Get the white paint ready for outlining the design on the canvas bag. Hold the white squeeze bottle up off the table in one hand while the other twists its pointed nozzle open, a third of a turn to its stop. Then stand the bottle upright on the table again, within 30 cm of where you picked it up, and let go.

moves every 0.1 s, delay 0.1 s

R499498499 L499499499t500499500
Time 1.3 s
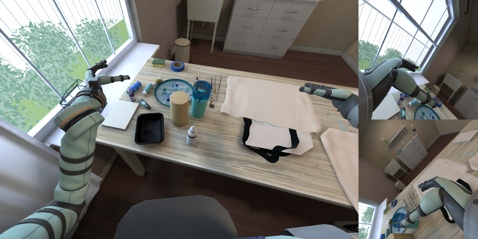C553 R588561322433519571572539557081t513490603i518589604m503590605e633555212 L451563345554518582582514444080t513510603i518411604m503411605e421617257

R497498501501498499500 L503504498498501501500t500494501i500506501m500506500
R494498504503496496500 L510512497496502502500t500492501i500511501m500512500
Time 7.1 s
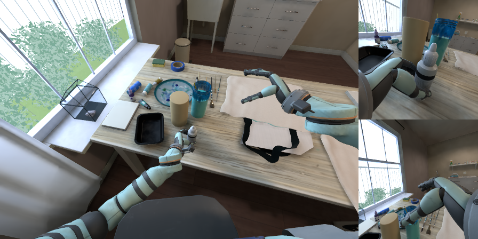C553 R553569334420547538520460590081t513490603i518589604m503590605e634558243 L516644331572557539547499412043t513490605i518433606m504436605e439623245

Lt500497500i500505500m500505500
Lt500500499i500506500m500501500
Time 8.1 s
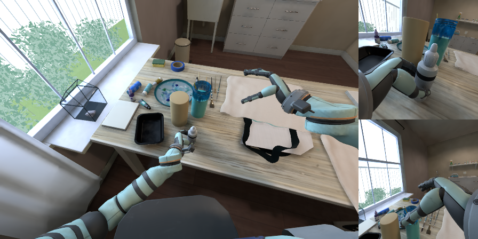C553 R553569333420547538520460590081t513490603i518589604m503590605e634558243 L516644331572557539547499412035t513489605i518441606m504440605e439623245

hold
Rt500502501i500498501m500497500 L499497499
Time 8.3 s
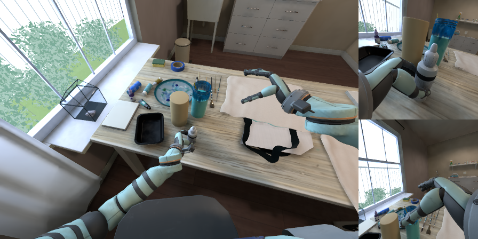C553 R553569333420547538520460590081t513490603i518589604m503590605e634558243 L516644331572557539547499412035t513489604i517441605m503440605e439623245

R498502498502498497500t500508501i500492501m500492500 L499492499500500501500
R497506498504496494500t500511501i500489501m500488500 L499485499502500502500e499499504
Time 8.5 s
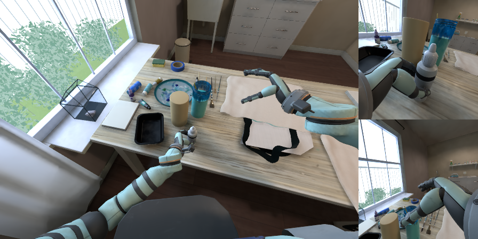C553 R553569333421548538518459589080t513493604i518585605m503586605e634558243 L516642331572558539547500412035t513489604i517441605m503440605e439623245

R497510497506495492500t500513500i500488500m500488500 L500480499506500506500e500499504
R496513495508494489500t500504500i500499500m500499500 L501476500510500510500e503499504
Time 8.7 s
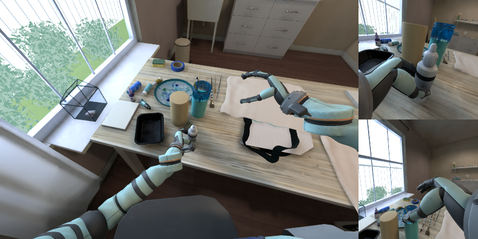C553 R553571333422550537514456589068t513499605i518579606m503580605e634558243 L515640331571558540547503412035t513489604i517441605m503440605e439623245

R496515493509493488500t500516500i500491500m500495500 L502474500512500513500
R497515491510493487500t500503500i500496500 L502474500513500514500
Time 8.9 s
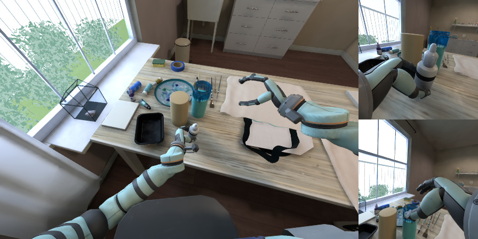C553 R552576332425555537503447585059t513505605i518576606m503578605e634560243 L516633331564562546546518413035t513489604i517441605m503440605e440623247

R497516489510494487500t501513499i500492500m500495500 L503475501513500514500
R497515487511494487500t500496500i500501500 L504475503513500514500
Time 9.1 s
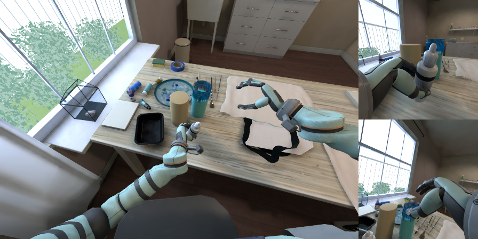C553 R552580330429560538494441580049t513510605i518571606m503573605e634562241 L516628332557563552543531415035t513489604i517441605m503440605e441622248

R497515486512494488500 L506476505513500514500e506495515
R497515485512494489500 L509478507513500513500e507493518
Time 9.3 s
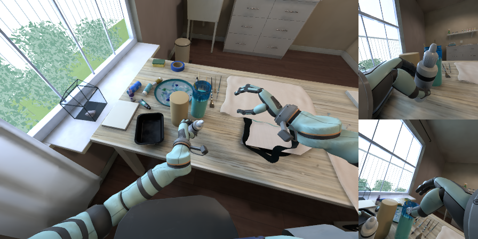C553 R551584327433563541484435574051t513509605i518572606m503573605e634565239 L518623334550564559539544419035t513489604i517441605m503440605e442621251

R496516485513495489500 L512482509513500513500e511492519
R495516486513495490500 L514485510512500514500e513491519
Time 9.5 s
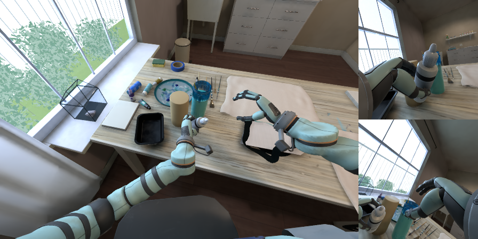C553 R551588324437564544476430567054t513506605i518572606m503573605e633569236 L520619336543562565534556424035t513489604i517441605m503440605e445620255

R492515491513495491500 L515487509511500513500e513491519
R490513498512496493500 L515489507510500511500e510489520
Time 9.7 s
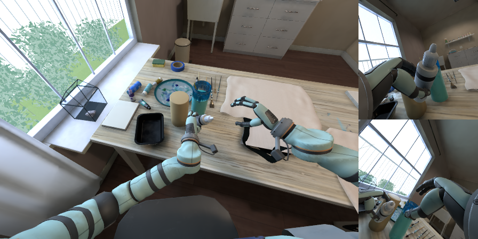C553 R549591322440563549468425558054t513506605i518573606m503573605e631575234 L523617339537560571528565430035t513489604i517441605m503440605e447618259

R490510502509497495500 L511491504508500508500e506490518
R492506502506497496500 L507492501506500506500e504492513
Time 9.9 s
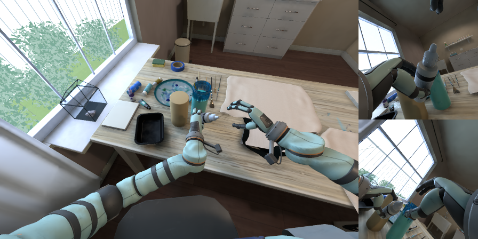C553 R547594323441562552464422552054t513506605i518573606m503573605e629580234 L526615340533558575524571434035t513489604i517441605m503440605e449615263

R496502501 L503495500
hold
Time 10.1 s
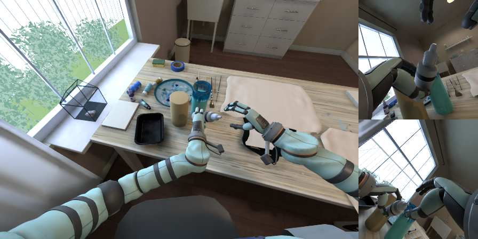C553 R547595323442562553462422549054t513506605i518573606m503573605e629581234 L527614340531557576522574436035t513489604i517441605m503440605e449614264

R499498498501500500500
L499498498
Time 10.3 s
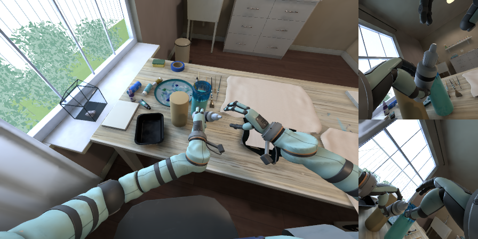C553 R547595323442562553462422549054t513506605i518573606m503573605e628581234 L527614340531557576522574436035t513489604i517441605m503440605e449614265

hold
R499499500t500501500i500499500m500497500
